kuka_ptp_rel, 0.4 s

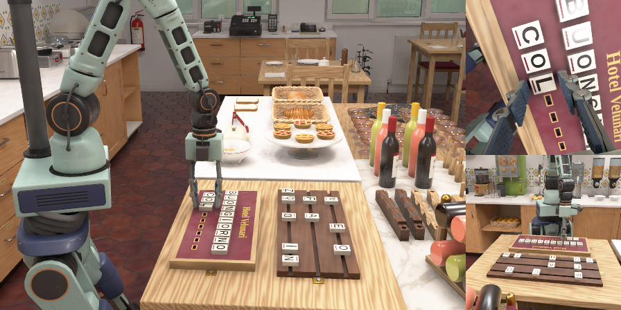R joints 16 22 16 137 -16 23 -58, 352 -7 41, 0 0 -100, 95 -31 0, 47. Torso joints 403. Base. Camera 131 -1329 629, 21 92 -33, 97 -22 -1

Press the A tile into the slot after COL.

PTP_REL {A1 3.31, A2 -2.87, A3 2.51, A4 -2.91, A5 3.03, A6 5.79, A7 -4.01}
